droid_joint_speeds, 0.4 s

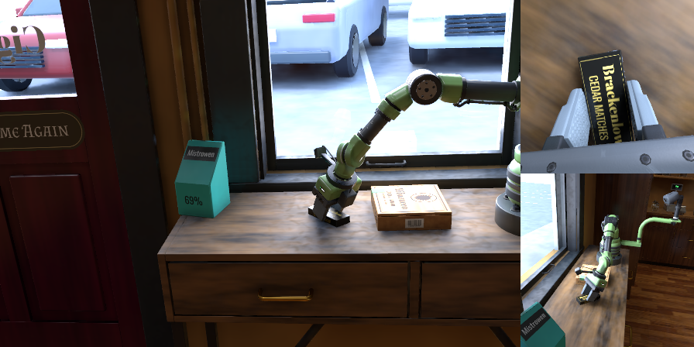R joints -3 76 64 143 -36 99, 460 -38 23, 31 -35 -88, -75 -67 0, 41. Camera 423 1207 575, 14 -93 -34, -99 -13 -7

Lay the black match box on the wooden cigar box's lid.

[-0.01, -0.21, 0.17, 0.06, -0.06, 0.04, 0.59]
